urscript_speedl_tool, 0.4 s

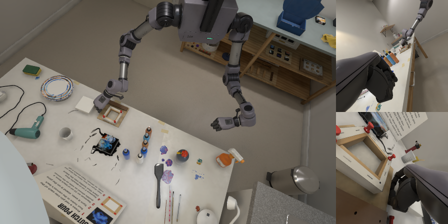R -306 1164 597, -32 94 10, -50 -8 -86, 0, tips 15 39 108, 21 50 109, 5 44 68, -12 41 60, -27 39 55. L 435 1028 455, -42 91 -3, 90 42 7, 0, tips 21 -44 80, 20 -45 124, 5 -44 74, -11 -40 66, -27 -38 60. Base. Camera 1914, 13 88 46, 99 -14 0

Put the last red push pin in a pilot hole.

speedl(in_tool([-0.022, -0.006, -0.021, 0.00, 0.00, 0.00]), a=5) # right
rq_move(254) # right
set_thumb([-0.002, -0.021, 0.007]) # right
set_index([0.003, 0.027, 0.005]) # right
set_middle([0.000, 0.000, 0.009]) # right
set_ring([0.000, -0.003, 0.008]) # right
set_little([0.000, -0.003, 0.009]) # right
speedl(in_tool([0.000, 0.000, 0.000, 0.00, 0.00, 0.00]), a=5) # left
rq_move(255) # left
set_thumb([0.000, 0.000, 0.000]) # left
set_index([0.000, 0.000, 0.000]) # left
set_middle([0.000, 0.000, 0.000]) # left
set_ring([0.000, 0.000, 0.000]) # left
set_little([0.000, 0.000, 0.000]) # left
set_base([0.000, 0.000, 0.000])
